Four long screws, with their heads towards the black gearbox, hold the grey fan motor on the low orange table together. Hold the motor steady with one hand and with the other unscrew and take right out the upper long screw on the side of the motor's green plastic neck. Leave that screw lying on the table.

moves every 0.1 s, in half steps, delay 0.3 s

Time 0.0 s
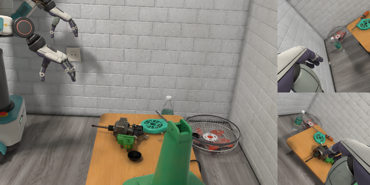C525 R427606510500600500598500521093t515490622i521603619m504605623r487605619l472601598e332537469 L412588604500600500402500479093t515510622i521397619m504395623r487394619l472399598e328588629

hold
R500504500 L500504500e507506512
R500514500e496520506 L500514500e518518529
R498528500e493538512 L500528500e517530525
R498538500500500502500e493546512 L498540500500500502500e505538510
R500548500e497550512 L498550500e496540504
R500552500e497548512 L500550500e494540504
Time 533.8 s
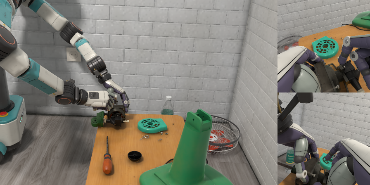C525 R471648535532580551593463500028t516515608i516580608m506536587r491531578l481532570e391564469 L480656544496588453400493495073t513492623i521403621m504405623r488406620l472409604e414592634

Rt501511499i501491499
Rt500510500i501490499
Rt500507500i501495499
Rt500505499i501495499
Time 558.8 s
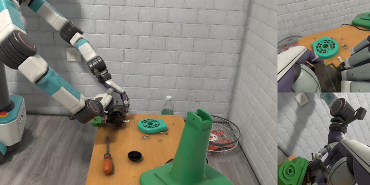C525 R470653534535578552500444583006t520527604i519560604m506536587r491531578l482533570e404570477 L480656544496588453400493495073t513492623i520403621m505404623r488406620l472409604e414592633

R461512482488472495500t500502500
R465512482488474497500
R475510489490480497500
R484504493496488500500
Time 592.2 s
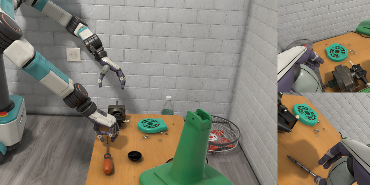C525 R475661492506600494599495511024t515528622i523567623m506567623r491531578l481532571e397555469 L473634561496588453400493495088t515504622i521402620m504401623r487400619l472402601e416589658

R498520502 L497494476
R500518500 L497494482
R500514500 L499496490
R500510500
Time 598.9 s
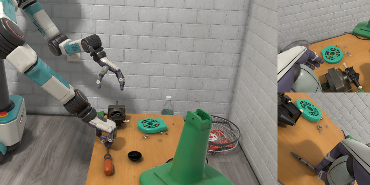C525 R475667492506600494599494511000t515543621i523552620m507552624r492530574l482531566e398560471 L473633554496588453400493495088t515504622i521402620m504401623r487400619l472402601e396610635

R501490490t500495500m499504499r500500501
R501496484496500502500t500499500l500500502
R503500478494500504500i500501500
R503500474492500502500
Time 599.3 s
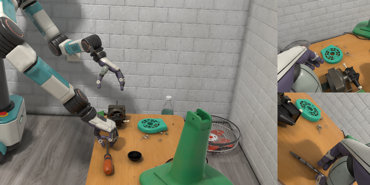C525 R475666491506600493599495511018t515531622i524563623m507564623r492531578l482533569e398559470 L473633554496588453400493495088t515504622i521402620m504401623r487400619l472402601e396610635

R503500474492500502500
R501504476494500502500
R503506480494500502500
R501508488
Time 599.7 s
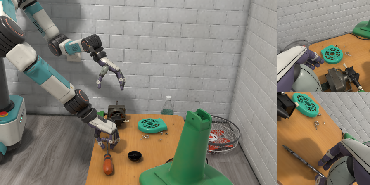C525 R475666486504599488599497511018t515531622i523564623m506564623r491531578l482532570e398558470 L473633554496588453400493495088t515504622i521402620m504401623r487400619l472402601e396610635

R500510496
R500510498
R500506500
hold
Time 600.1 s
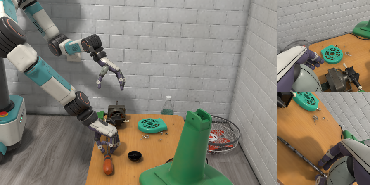C525 R476668482503599485599498511018t515531622i524564623m506564623r491531578l482532570e399559471 L473633554496588453400493495088t515504622i521402620m504401623r487400619l472402601e396610635

hold
Rt501501500
Rt501507498i500498499m500497499r500500498l501500499
Rt502512497i499495499m500495498r500499496l501499496
R500504500t502513496i499494499m500494498l502499496
Rt500494502i500502501m500503501r500500499l501500500
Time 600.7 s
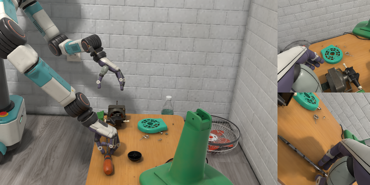C525 R476669482503599485599498511017t515531621i524564623m506564622r491531578l482532570e399560471 L473633554496588453400493495088t515504622i521402620m504401623r487400619l472402601e396610635

Rt499490503i501503501r500501503l500501504
Rt499490503i501504501l500500503
Ri501504501l500501502
Rt499495501l500501502
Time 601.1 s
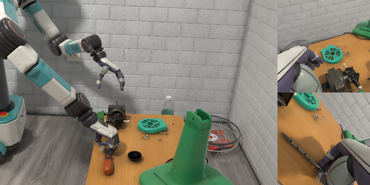C525 R476669482504599485599498511009t516537620i523561622m506562622r491531576l483531567e399560471 L473633554496588453400493495088t515504622i521402620m504401623r487400619l472402601e396610635

Rt499494501i501503500
Rt499494502
hold
Rt500495502i500503500
Ri499500500
Ri499499500
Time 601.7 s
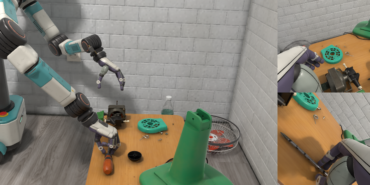C525 R476669482504599485599498511018t515532621i524564623m506565623r491532579l482532570e399560471 L473633554496588453400493495088t515504622i521402620m504401623r487400619l472402601e396610635

Ri500498500
Rt500494502
hold
Rt500497501i500497499
R498504500t500503500i500494499m500496500
R498502500t500504500
Rt500504500i500498500m500496500
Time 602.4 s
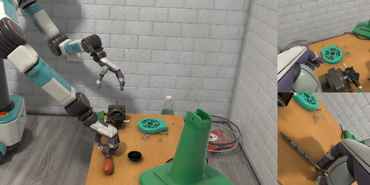C525 R476669482504599485599498511017t515532622i524564623m506565623r491532579l482532570e399560471 L473633554496588453400493495088t515504622i521402620m504401623r487400619l472402601e396610635

Rt500504500i500498499m500496500
Rt501504500i500495499m500496500
Rt501505500i500498500m500496500
Rt501505499i500502500m500496500
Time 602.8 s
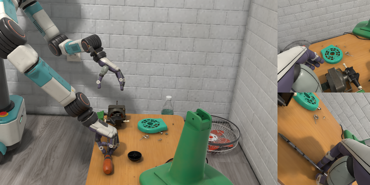C525 R476669482503599485599499511010t514534622i524559622m506560623r491532579l482532570e399560471 L473633554496588453400493495088t515504622i521402620m504401623r487400619l472402601e396610635

Rt501506499i499500500m500496500
R502502500t501501500i500496499m501500500
Rm500501500
Ri500498499
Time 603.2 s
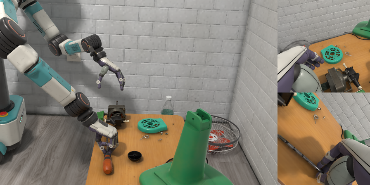C525 R476669482503599485599499511005t515537622i524558622m506556623r491532579l482532570e399560471 L473633554496588453400493495088t515504622i521402620m504401623r487400619l472402601e396610635

Rt502517493i498495498m499492496r500499498l500500499
Rt505533483i496487495m499483492r500499496l501499496
Rt508543470i495479491m498476486
Rt508541471i496478490r500499496l502499496
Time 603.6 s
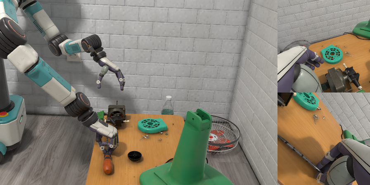C525 R476668482503599485599498511004t515536623i524555621m506556623r491532579l482532570e399560471 L473633554496588453400493495088t515504622i521402620m504401623r487400619l472402601e396610635

Rr500499496l501499496
Rt507540472r500499496
Rr500499496l501499496
Rr500499496l501500496
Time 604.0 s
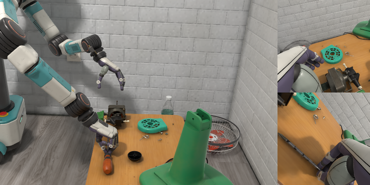C525 R476669482503599485599498511000t515540621i523555621m506555623r492530575l483531566e399560471 L473633554496588453400493495088t515504622i521402620m504401623r487400619l472402601e396610635

hold
Ri496478490m498477485r500499496l500500497
hold
Rr500500496l500500498
hold
Rr500500496
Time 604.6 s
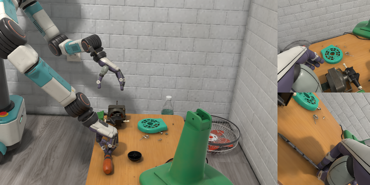C525 R476669482504599485599498511000t515540621i524555621m506554623r492528567l483530557e399560471 L473633554496588453400493495088t515504622i521402620m504401623r487400619l472402601e396610635

hold
R498500500
R498496500
R498492500t506538474i495480491m498478486r500501498
R500486500t505532481i496484493m499482489r500500497l500501500
R500482500t504530483i496485494m499483490
R500482500r500500498
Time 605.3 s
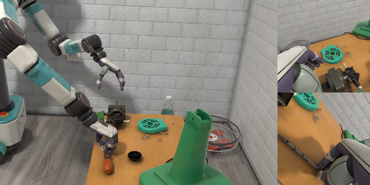C525 R476668482503599485599498511000t515540621i524554621m506554623r492528565l483531556e399560471 L473633554496588453400493495088t515504622i521402620m504401623r487400619l472402601e396610635

R500486500t504532482i497483493m499482490l501500501
R500492500t505535478i498479491m499480488
R500494500t506538475i498477490m499478487
Rt506539473i497476489m498477485
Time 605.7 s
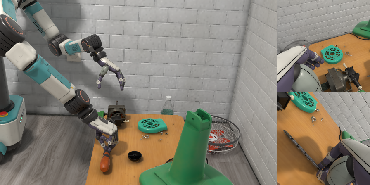C525 R476665482503599485599498511000t515540621i521556621m505554623r492528563l483531556e398557470 L473633554496588453400493495088t515504622i521402620m504401623r487400619l472402601e396610635

hold
Ri495479490
hold
hold
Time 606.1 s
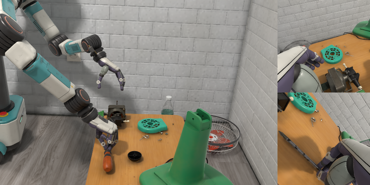C525 R476664482503599485599498511000t515540621i524555621m506555623r492529563l483531556e398557470 L473633554496588453400493495088t515504622i521402620m504401623r487400619l472402601e396610635

hold
hold
hold
hold
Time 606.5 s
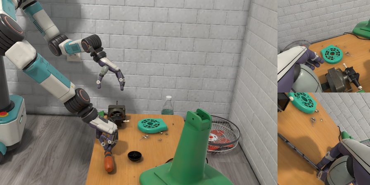C525 R476664482503599485599498511000t515540622i524554621m506555623r492529563l483531556e398557470 L473633554496588453400493495088t515504622i521402620m504401623r487400619l472402601e396610635

hold
hold
hold
hold
hold
hold
hold
hold
hold
hold
Rt507540473m498476484
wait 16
Rt508540473m498475483
hold
hold
hold
hold
hold
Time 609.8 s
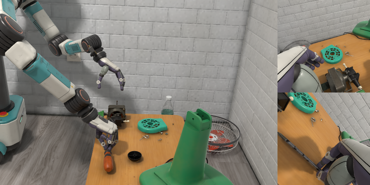C525 R476664482503599485599498511000t515540622i525554621m506554623r492529563l483531556e398557470 L473633554496588453400493495088t515504622i521402620m504401623r487400619l472402601e396610635

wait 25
Rt507539474i494478490
hold
hold
hold
hold
hold
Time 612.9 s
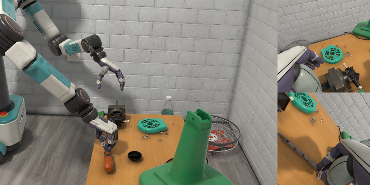C525 R476664482503599485599498511000t515539622i523554621m506554623r492529563l483531556e398557470 L473633554496588453400493495088t515504622i521402620m504401623r487400619l472402601e396610635

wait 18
Rt506540474i496479491m498475483
hold
hold
hold
hold
